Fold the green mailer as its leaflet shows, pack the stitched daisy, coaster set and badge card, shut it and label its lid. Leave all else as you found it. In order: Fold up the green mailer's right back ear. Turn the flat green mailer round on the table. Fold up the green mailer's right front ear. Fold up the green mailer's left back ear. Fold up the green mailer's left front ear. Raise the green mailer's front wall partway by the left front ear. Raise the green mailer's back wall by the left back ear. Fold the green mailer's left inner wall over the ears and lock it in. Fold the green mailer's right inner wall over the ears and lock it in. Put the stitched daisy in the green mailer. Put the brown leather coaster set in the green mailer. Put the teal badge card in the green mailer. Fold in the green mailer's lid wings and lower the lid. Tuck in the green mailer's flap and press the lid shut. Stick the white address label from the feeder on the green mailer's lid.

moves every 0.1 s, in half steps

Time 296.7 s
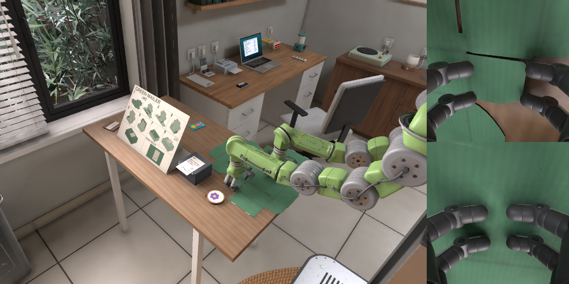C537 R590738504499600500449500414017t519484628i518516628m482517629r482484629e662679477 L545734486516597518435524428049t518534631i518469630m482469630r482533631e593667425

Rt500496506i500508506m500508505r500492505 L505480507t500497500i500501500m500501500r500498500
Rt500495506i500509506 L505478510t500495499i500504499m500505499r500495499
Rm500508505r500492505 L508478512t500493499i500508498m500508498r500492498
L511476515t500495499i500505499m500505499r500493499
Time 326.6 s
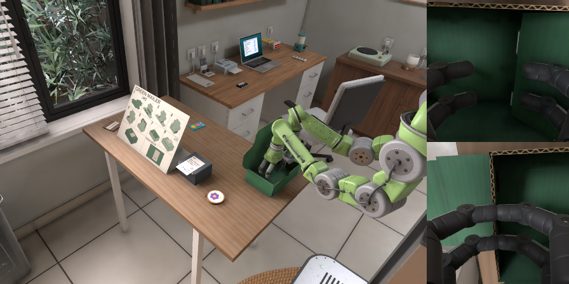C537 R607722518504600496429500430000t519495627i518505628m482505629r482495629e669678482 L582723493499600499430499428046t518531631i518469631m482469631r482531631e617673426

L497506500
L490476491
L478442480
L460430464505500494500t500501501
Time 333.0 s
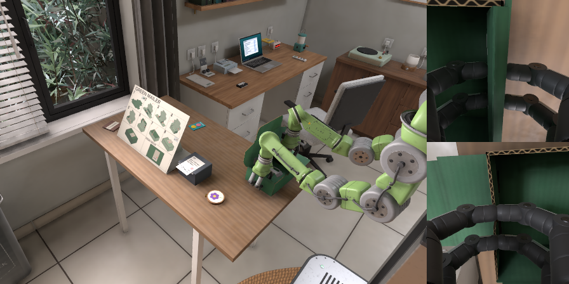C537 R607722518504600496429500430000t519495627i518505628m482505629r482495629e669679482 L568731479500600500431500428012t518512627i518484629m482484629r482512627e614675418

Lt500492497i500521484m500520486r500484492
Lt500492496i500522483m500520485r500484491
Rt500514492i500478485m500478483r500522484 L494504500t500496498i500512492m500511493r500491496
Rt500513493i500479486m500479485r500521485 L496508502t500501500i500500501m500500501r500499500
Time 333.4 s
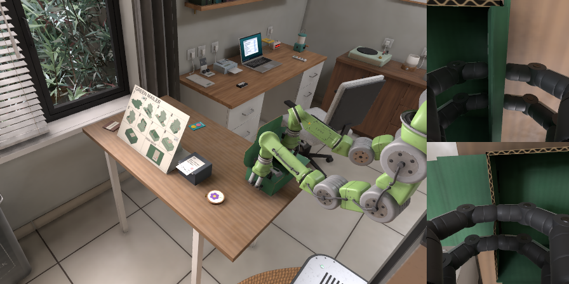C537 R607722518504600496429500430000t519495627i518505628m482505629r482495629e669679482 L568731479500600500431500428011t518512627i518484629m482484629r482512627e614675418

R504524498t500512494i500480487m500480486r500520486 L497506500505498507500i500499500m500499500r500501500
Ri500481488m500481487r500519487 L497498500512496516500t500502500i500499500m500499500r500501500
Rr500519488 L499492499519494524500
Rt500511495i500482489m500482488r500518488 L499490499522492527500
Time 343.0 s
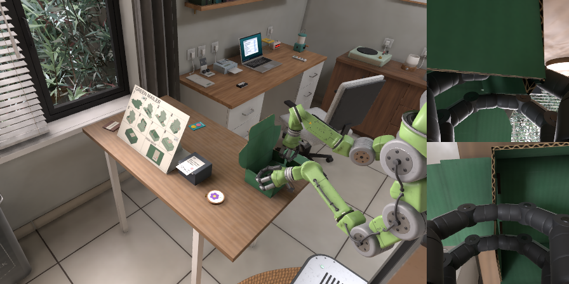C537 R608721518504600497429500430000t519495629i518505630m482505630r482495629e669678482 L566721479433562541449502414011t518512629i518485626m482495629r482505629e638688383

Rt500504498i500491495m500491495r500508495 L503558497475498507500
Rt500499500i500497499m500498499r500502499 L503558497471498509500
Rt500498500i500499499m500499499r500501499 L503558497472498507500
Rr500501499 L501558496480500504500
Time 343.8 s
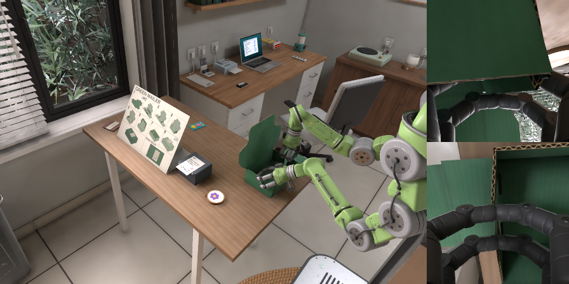C537 R608721518504600496429500430000t519494628i518504629m482505629r482495628e669679482 L566721479427561532451485414011t518512629i518485626m482496628r482507628e636688387

Rt500502499i500494496m500494496r500506496
Rt500498501i500501500m500501500r500499500 L497558492
Rt500497502 L492560491
Ri500501500r500499500 L488560489
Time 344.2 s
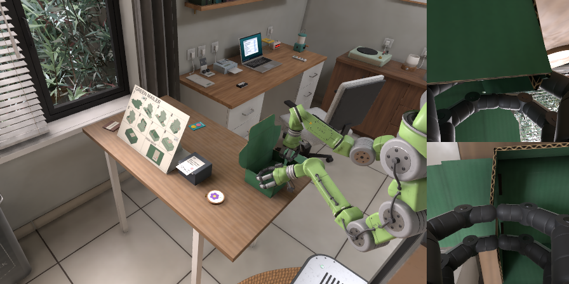C537 R608721518503600496429500430000t519492628i518506629m482507629r482493629e670679482 L566721479427561532450485414011t518512629i518485626m482496628r482506628e636688387

Rt500502500i500495497m500494496r500505497 L487562488
Rt500507497i500488492m500488492r500512492 L487562488
Rt500508495i500486489m500486489r500515490
Rt500506497i500489492m500488492r500512492
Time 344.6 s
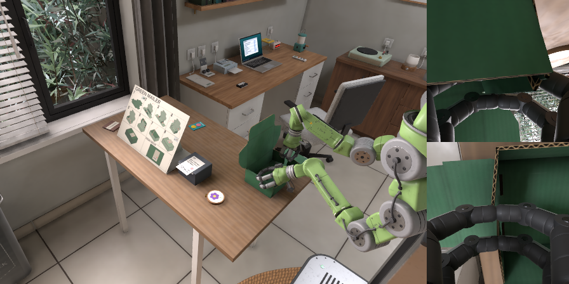C537 R609721518503600496429500430000t519494627i518504628m482506628r482495628e670679482 L566721479427561532450485415011t518512629i518484625m482495628r482506628e636688387

Rt500502500i500495497m500494497r500505497
Rt500497502i500501501m500501500r500499501 Lt500489493i500515495m500518489r500479489
Rt500495503i500505503m500504502r500496503 L492562491t500485491i500520492m500522485r500475485
Rt500496503m500504502 L499562492i500520491m500523484r500474484
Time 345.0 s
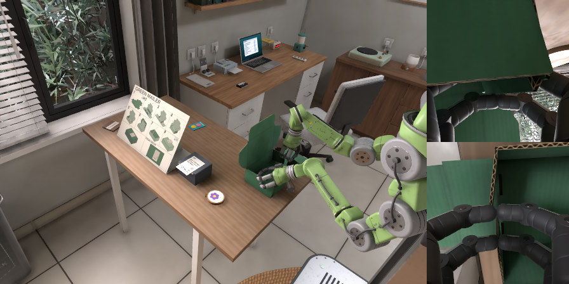C537 R608721518503600497429500430000t519491628i518507630m482508629r482492630e670679482 L566721479427561532450485414011t518512629i518485625m482495628r482506628e636688387

Rt500497503 L504564493i500520491
Ri500500501m500501501r500500501 L507564493t500485490r500474483
Rt500499502m500499500r500501500 L507564493
Rt500500502i500498500m500498500r500502500
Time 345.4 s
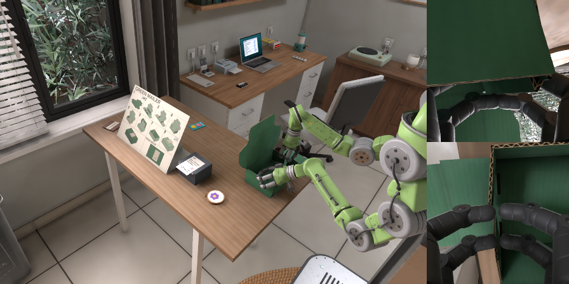C537 R608721517504600497429500430002t519491628i518508631m482509630r482491631e669679482 L566721479427560532451485414011t518512629i518486626m482496628r482507628e636688387

Rt500499501i500497497m500497498r500503497
Rt500504498i500490492m500490493r500510492
Rt500508495i500484488m500485489r500516488
Ri500486491r500514491
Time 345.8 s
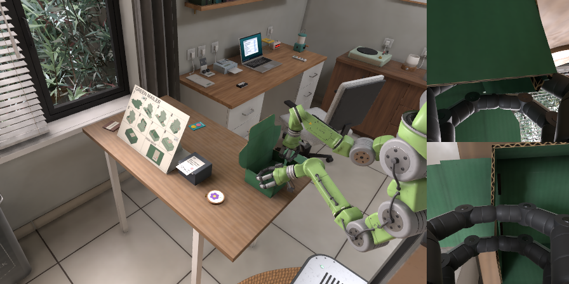C537 R608722518504600497429500430000t519493627i518504627m482506628r482495627e669679482 L566721479427561532450485414011t518512629i518486626m482496628r482507628e636688387

Rt500503499i500492495m500492495r500508495
Rt500499501i500499499m500498499r500502499 L505564494488498489500
Rt500496503i500503502m500503502r500497502 L504564493482496481500
Rm500503501 L502564494479494476500
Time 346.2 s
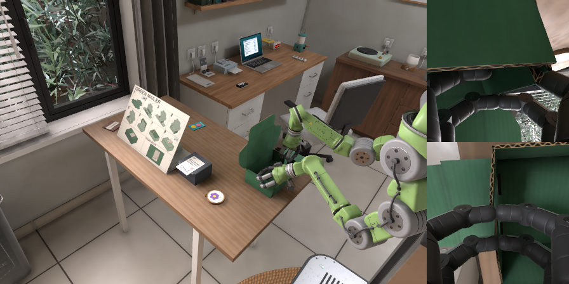C537 R608721517503600497429500430000t519491627i518506629m482508629r482493629e670679482 L566721479431566529450485415011t518513630i518486627m482496627r482507627e635688389

Rm500501500r500499500 L502564494479494476500
Rt500503499i500493495m500493495r500507495 L502564494483496480500
Rt500507497i500486491m500486491r500514491
Rt500508496i500486490m500486491r500514491 Li500518489m500522487r500473487
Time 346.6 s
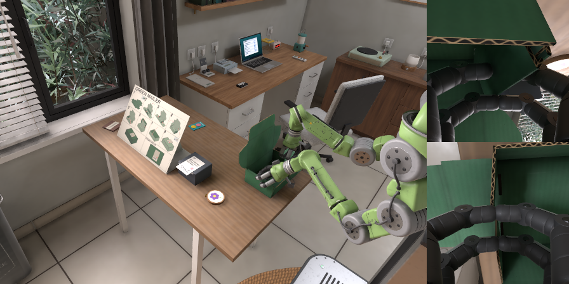C537 R608722518504600497429500430000t519493627i518504627m482506627r482495627e670679482 L566721479435572525450485415010t518513631i518487627m482496626r482508625e634687393

Rt500504499i500492495m500490495r500509495
Rt500500501i500498499m500497499r500503499
Rt500496503i500503502m500502502r500497502 L504564493t500486490i500513492m500518491r500477491
Rt500496503i500504502m500503502 L504566493t500488492i500510495m500515494r500480494
Rt500497502i500502500m500501500 L505568494t500490493i500508496m500513495r500482495
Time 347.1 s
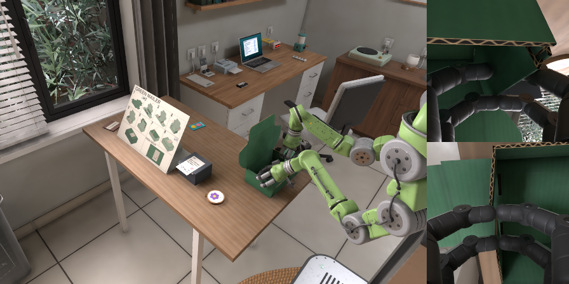C537 R608721517503600497429500430000t519491627i518506629m482508629r482493629e670679482 L566721479435572525450485415010t519514631i518487627m482496626r482508626e634687393

Rt500503500i500493496m500493496r500507496 Lt500491494i500506497m500511497r500484497
Rt500508497i500486491m500486491r500514491 L505568494490498491500t500491495i500504498m500509498r500485498
Rt500508496i500486491m500486491r500514491 Lt500491495
Rt500504498i500492495m500490494r500510494 Lt500492495i500503499m500508499r500486499
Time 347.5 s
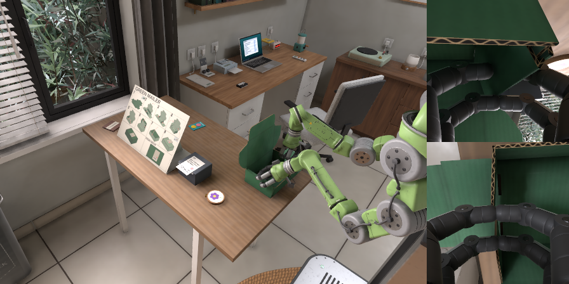C537 R608722517504600497429500430000t519493627i518504627m482507628r482494628e670679482 L567721479435572525450484415011t519515631i518488627m482497625r482508625e634687393

Rt500499501i500498499m500496498r500504498
Rt500496503i500503502m500502501r500498501 Li500502499
Rt500496503i500504502 Lt500492496m500507500r500486500
Rt500498502i500501500m500501500r500499500
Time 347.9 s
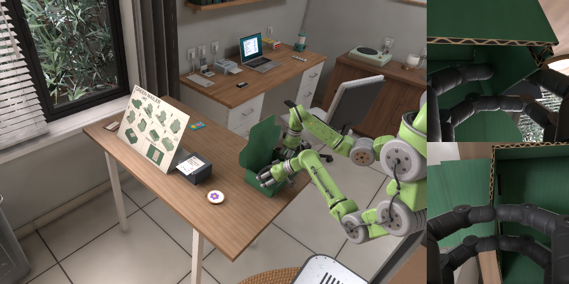C537 R608721517503600497429500430000t519491627i518507629m482508629r482493629e670679482 L567721479435572524450484415011t519515631i518488627m482497625r482508625e634687393

Rt500503499i500493495m500492495r500508495 Lr500487500
Rt500508497i500486491m500486491r500514491
Rt500506497i500489493m500489493r500511493 L505566494487500494500m500507500
Rt500503500i500494497m500493497r500507497 L508564497484506497500
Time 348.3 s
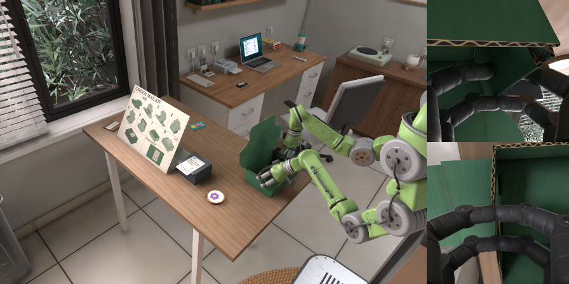C537 R608722517504600497429500430000t519493626i518504627m482507628r482494627e670679482 L567722479435572524450483415011t519515631i518488627m482497625r482508625e634687393

Rt500498502i500500501m500499500r500501500 L510564498483510498500
Rt500496503i500503502m500502501r500498501 L513562501483512498500
Rt500496503 L513562501484510497500
Rt500498502i500500499m500499500r500501500
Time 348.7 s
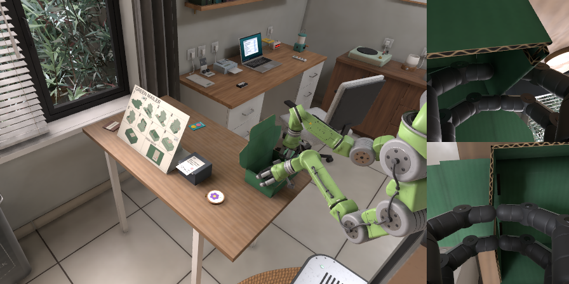C537 R608721517504600497429500430000t519491627i518507629m482508629r482493629e670679482 L567722480434571524444475421012t519516631i518488627m482498626r482510626e634687393

Rt500502500i500495497m500494497r500506497 L510560498
Rt500503499i500493496m500492496r500508496
Rt500503500i500494497m500494497r500506497
Rt500500502i500498500m500497499r500503499
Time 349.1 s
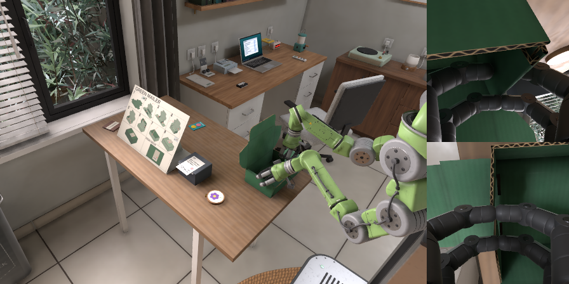C537 R608722517504600497429500430000t519493627i518505628m482507628r482494628e670679482 L567722480434571524443475421012t519516631i518488627m482499626r482510626e634687393

Rt500497503i500502502m500501501r500499501
L508562497t500488493i500506497m500510496r500480496
Rt500498501i500500499m500499499r500501499 L507562495t500485490i500511494m500514492r500476492
Rt500501500i500495497m500495497r500505497 L505564494t500484490
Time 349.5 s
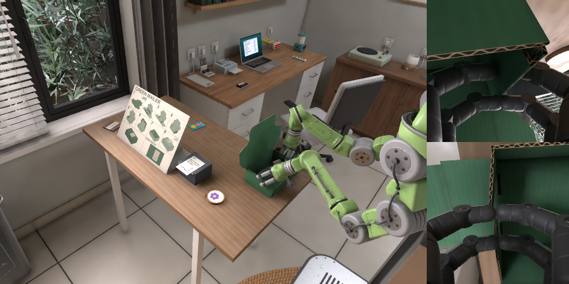C537 R608721517504600497429500430000t519491627i518506629m482507629r482494629e670679482 L567722480434571525443475422008t519515631i518492626m482498626r482510625e634687393

Rt500503500i500494496m500493496r500506496 L504564493493498493500
Rm500494497 L504564493
Rt500500502i500499500m500498499r500502499
Rt500497503i500502502m500501501r500499501
Rt500497502i500502501
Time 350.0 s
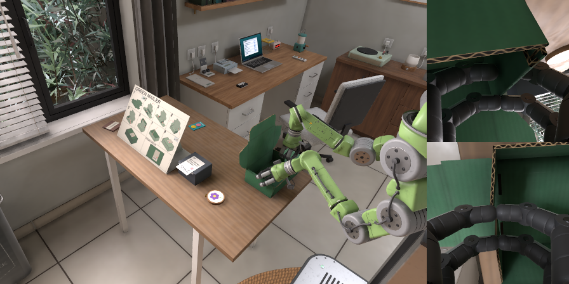C537 R608721518503600497429500430000t518492627i518506629m482507629r482494629e670679482 L567722480434571525443474422006t519515631i518492625m482498626r482509625e634687393

Rt500499501i500499499m500499499r500501499
Rt500502500i500495497m500495497r500505497
Rt500503500i500494496m500494496r500507496
Rt500506498i500489493m500489493r500511493 L505564494491500492500
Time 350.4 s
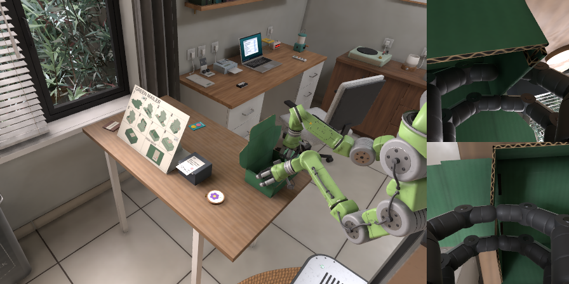C537 R608721518504600497429500430000t518493627i518505628m482507628r482494628e670679482 L567722480434571525443474422006t519515631i518492625m482498626r482509625e634687393

Rt500505498 L507564495488506495500
Rt500501500i500496497m500495497r500505497 L510564498486508498500
Rt500496503i500502502m500501501r500499501 L511564499486510498500
L511564499487508497500
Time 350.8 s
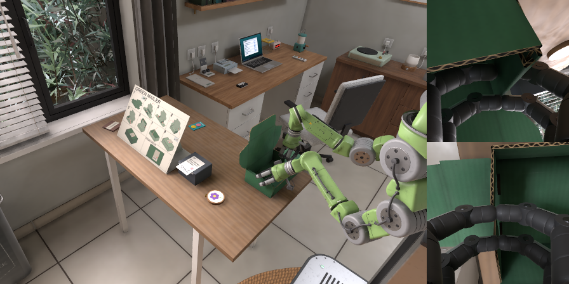C537 R608721517504600497429500430000t518493627i518505628m482507628r482494628e670679482 L567722480433570526440469426006t519514630i518492625m482499626r482511626e634687392

Ri500502501
Rt500503499i500493495m500493495r500507495
Rt500508496i500486490m500486490r500514490
Rt500509495i500485489m500484489r500515489
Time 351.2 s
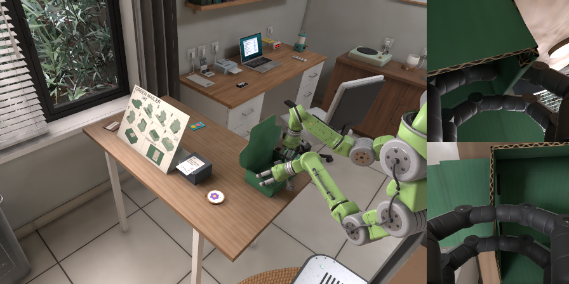C537 R608722517504600497429500430000t518493627i518504628m482507628r482494628e670679482 L567722480433569526439468428007t519514630i518492625m482500626r482511626e634687392

Rt500506497i500489492m500488492r500512492
Rt500501500i500495497m500493496r500507496
R498512506t500497502i500501501m500499500r500501500 L508564499490498491500t499487492i500506497m500512493r500476493
R498514506t500495503i500504502m500502501r500498501 L507564498487496488500t499488493i500505498m500511494r500477494
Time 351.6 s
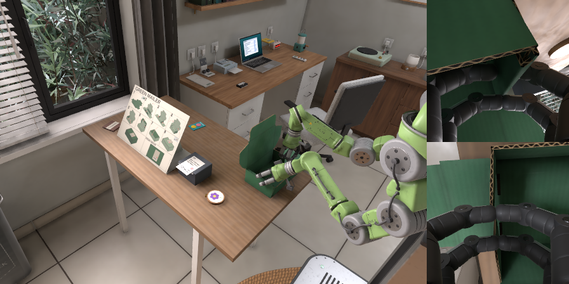C537 R608722517504600497429500430000t518492627i518505628m482507628r482494628e670679482 L567722480433570525439468428007t519514631i518492626m482499626r482511626e634687392

R498518506 L505566497485496484500i500504498m500510494r500478494
R498520506t500501501i500496497m500495497r500505497 L504566496483496483500i500503498m500510495r500478495
R498520506t500505499i500489493m500488493r500511493 L504566496486496485500t500489493m500509496r500479496
Ri500489493m500488493r500512493 L504566496
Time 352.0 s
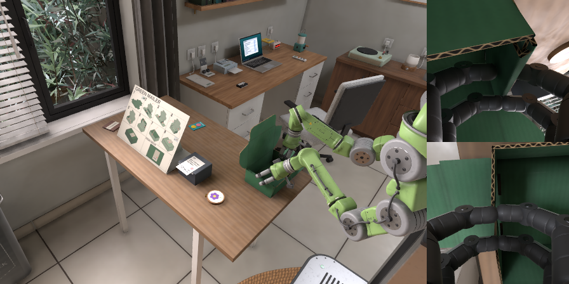C537 R608722518504600497429500430000t518494625i518506628m482506628r482494628e670679482 L567722480436574522438468428007t518514631i518492626m482499625r482511625e633686395

Rm500490494r500510494
L504566496490498491500m500509497
Ri500491494
Rt500502501m500491494r500509494
hold
L504566496491498489500t500491495i500500499m500507499r500482499
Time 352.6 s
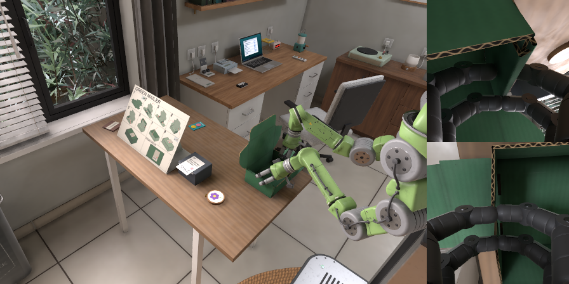C537 R608722518504600497429500430000t518494625i518506628m482506628r482494628e669679482 L567722480436574521438468428007t518514631i518491626m482499625r482511625e633686396

L504568496488496487500t500492496i500498501m500505501r500484501
Ri500492495m500492494 L505568494485494484500t500493496i500497501m500504501r500485501
Rr500508494 L504566493485494484500t500494497i500496502m500504502r500487502
Lm500503502
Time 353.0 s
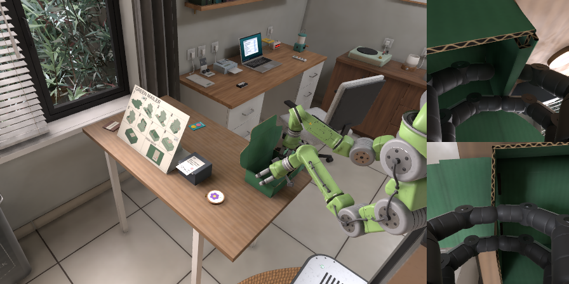C537 R608722518504600497429500430000t518493625i518505628m482507628r482494628e669679482 L568723480440578517439468428012t518516632i518488627m482498625r482510624e632686398

Rt500501500 Li500497501
L504568493490498491500m500502503r500488503
Ri500493495 Lt501494497
Rm500493494r500507494 Li500499501
hold
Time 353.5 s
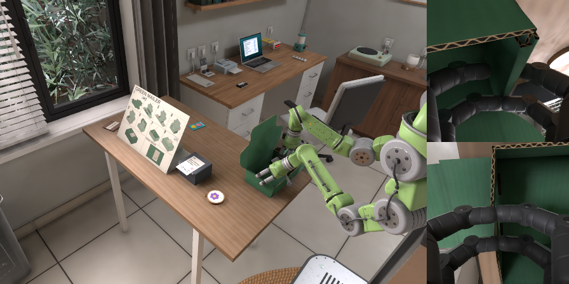C537 R608722518504600497429500430000t518493624i518505627m482507627r482494627e669679482 L568723480440578516439467428014t519516632i518486628m482498625r482511624e632686399

Rm500493495 L502566491r500488504
R497508503t500498502i500498497m500497497r500503497 L502564491t500489494i500507497m500508499r500482500
R497496503t500488505i500512502m500510502r500489502 L501560493t500483489i500515490m500515492r500475493
R497486503t500478504i500527504m500525504r500475504 L501556493t499480486i500518487m500520488r500471489
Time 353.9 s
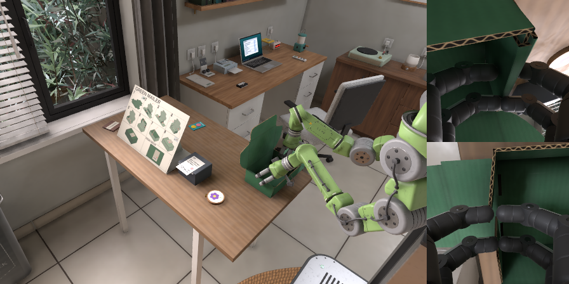C537 R608721517504600497429500430009t518485628i518510627m482511627r482489627e670679482 L568723480440578516438467428006t519514631i518492625m482497625r482510624e632686399

R495478503t500477504i500528504m500527504r500473504 L502552494i500512492r500471489
R505476518497500503500t500485503i500519502m500518502 L501550496
R527472539494498510500i500508500m500507500r500492500e519472514 Le498502506
R545484561490496518500t500499501i500502500r500498500e537476519 Le498504506
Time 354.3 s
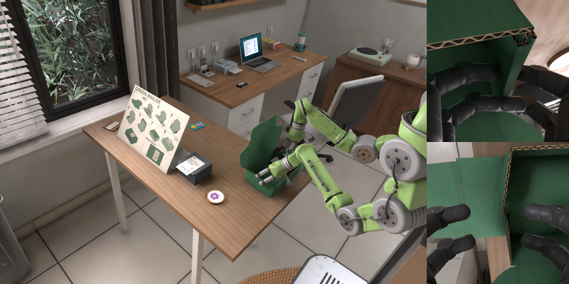C537 R612714522498600494430494429052t518466631i518533630m482533631r482467630e672676483 L567723480440579516438468428006t517514631i518492625m482497625r482510624e632686399

R557504574487494523500i500499500e541492526
R556526573488496519500t500502499m500499500r500501500e537504525
R545538561492498512500
R536546547495500506500i500499500
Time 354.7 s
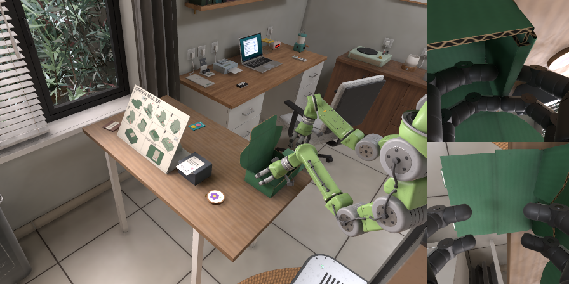C537 R623718536486598486433480428049t518468631i518532631m482532630r482467630e679677488 L567723480440579516438468428006t517514631i518492625m482497625r482510624e632686399

R532552542496500502500m500499500r500501500
R531554538496500502500t500501500
R529552539497500503500i500499500m500499500r500501500
R522540530497502503500
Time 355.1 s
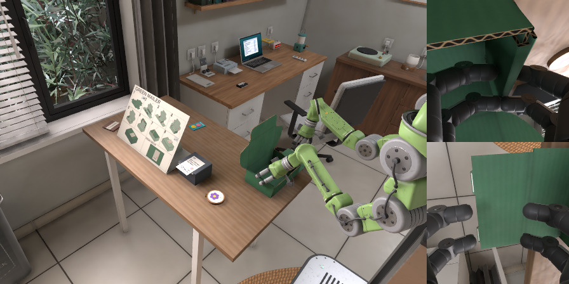C537 R630728543484597483434476429047t518469630i518532631m482532630r482468630e682679491 L567723480440579516438468428006t517514631i518492625m482497625r482510624e632686399

R508522515e503502505 Le499490504
Re500498500 Le499492504
hold
hold
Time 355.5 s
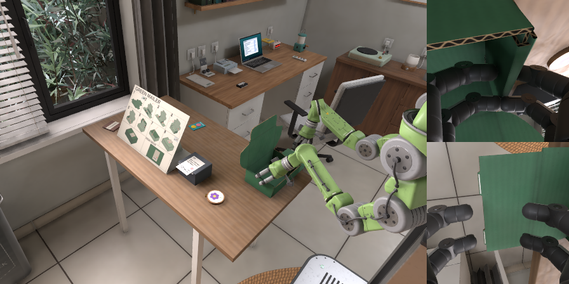C537 R631729544483597483433476429047t518469631i518531631m482531630r482468630e683679491 L567723480440579516438468428006t517514631i518492625m482497625r482510624e632685399

hold
hold
R496508504
R495508506
R495508506
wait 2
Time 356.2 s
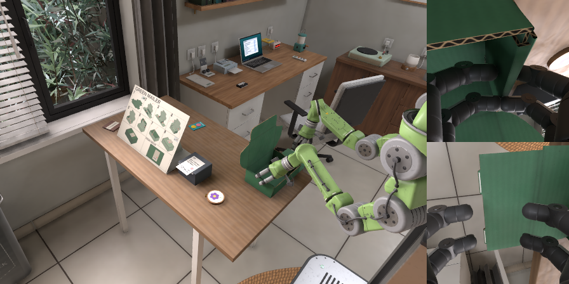C537 R631729544483597483433476429047t518469631i518531631m482531630r482468630e682679492 L567723480440579516438468428006t517514631i518492625m482497625r482510624e632685399

R495510503
R494520500
R493532499
R493540496
